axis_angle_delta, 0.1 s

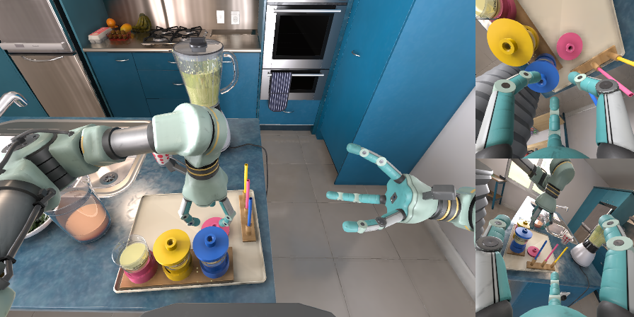R 392 -212 293, 21 98 1, 98 -21 0, 142, tips 0 -82 146, 71 41 147, -71 41 146. L 403 62 191, 0 0 -100, 100 -2 0, 51, tips 0 33 147, 29 -17 148, -29 -17 148. Base. Head 0 43. Camera 107 -2 643, 73 0 -68, 0 -100 0

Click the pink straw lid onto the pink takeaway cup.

right position: 0.1 0.0 -0.1; rotation: -0.81 0.59 0.06 0.1; thumb: 0.0 0.1 0.0; index: 0.0 0.0 0.0; middle: 0.0 0.0 0.0
left position: 5.6 0.5 -2.7; rotation: 0.16 0.94 -0.30 0.1; gripper: 4.8; thumb: 0.0 -0.2 -0.1; index: -0.2 0.1 -0.1; middle: 0.1 0.2 -0.1
base: 0.0 0.0 0.0
